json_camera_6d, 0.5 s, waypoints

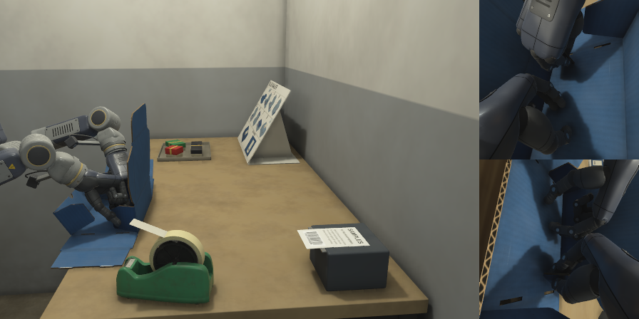R -285 142 974, 47 88 3, 45 -27 85, 0, tips 11 39 123, 23 49 125, 6 50 122, -10 42 56, -22 42 51. L -303 120 1083, 3 96 26, -61 -19 77, 31, tips 15 -26 123, 23 -70 125, 6 -74 125, -10 -41 64, -21 -39 58. Base. Camera 422, -1 -96 -27
{"right": {"position": [-0.285, 0.142, 0.974], "rotation": [-0.764, 0.384, 0.519, 0.446, -0.266, 0.854], "gripper": 0.000, "thumb": [0.011, 0.039, 0.123], "index": [0.023, 0.049, 0.125], "middle": [0.006, 0.050, 0.122], "ring": [-0.010, 0.042, 0.056], "little": [-0.022, 0.042, 0.051]}, "left": {"position": [-0.303, 0.120, 1.083], "rotation": [-0.793, 0.183, -0.582, -0.609, -0.191, 0.770], "gripper": 0.031, "thumb": [0.015, -0.026, 0.123], "index": [0.023, -0.070, 0.125], "middle": [0.006, -0.074, 0.125], "ring": [-0.010, -0.041, 0.064], "little": [-0.021, -0.039, 0.058]}, "base": [0.000, 0.000, 0.000]}

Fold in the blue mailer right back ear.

{"right": {"position": [-0.283, 0.167, 0.980], "rotation": [-0.788, 0.354, 0.504, 0.443, -0.243, 0.863], "gripper": 0.000, "thumb": [0.021, 0.080, 0.099], "index": [0.017, 0.027, 0.114], "middle": [0.004, 0.034, 0.113], "ring": [-0.011, 0.042, 0.057], "little": [-0.022, 0.042, 0.051]}, "left": {"position": [-0.308, 0.058, 1.069], "rotation": [-0.773, 0.180, -0.609, -0.634, -0.180, 0.752], "gripper": 0.075, "thumb": [0.015, -0.001, 0.124], "index": [0.024, -0.092, 0.126], "middle": [0.006, -0.093, 0.125], "ring": [-0.010, -0.041, 0.065], "little": [-0.021, -0.039, 0.059]}, "base": [0.000, 0.000, 0.000]}
